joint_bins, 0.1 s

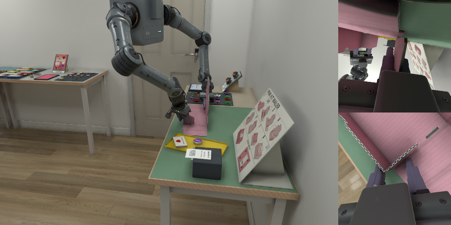R joints 50 47 -101 104 -30 -13 50, 327 -91 37, 2 52 -85, 98 -17 -8, 40. L joints 50 49 -123 85 26 26 -129, 372 145 39, 27 -88 -39, 96 29 0, 7. Torso joints 649. Base. Camera 846 -1294 605, -42 83 -37, 89 45 -1

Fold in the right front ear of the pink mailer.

127 134 132 127 126 134 138 109 128 128 128 128 128 128 128 0 128 128 128 128
